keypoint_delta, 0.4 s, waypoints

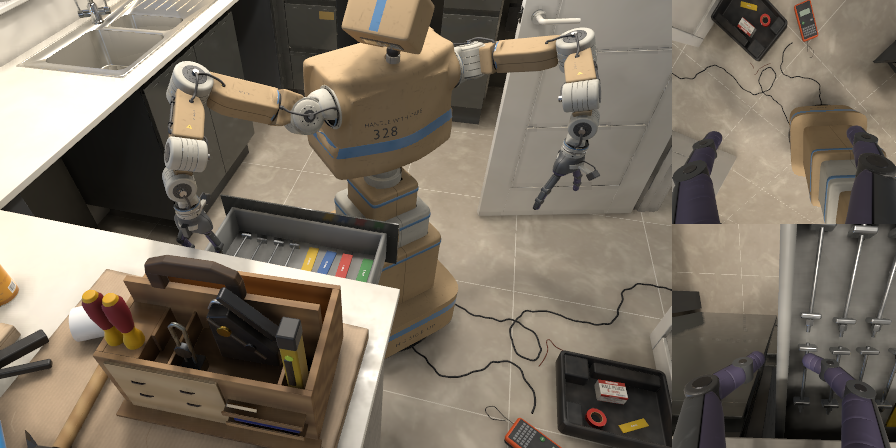R -372 894 822, 0 100 0, 96 0 -28, 39, tips 0 -28 146, 0 27 147. L 573 906 1014, 0 100 0, -88 0 -48, 126, tips 0 75 146, 0 -74 147. Camera 1738, -3 70 72, 100 4 0

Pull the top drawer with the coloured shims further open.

R500507501495500500503500497t500500500i500500500 L500506500
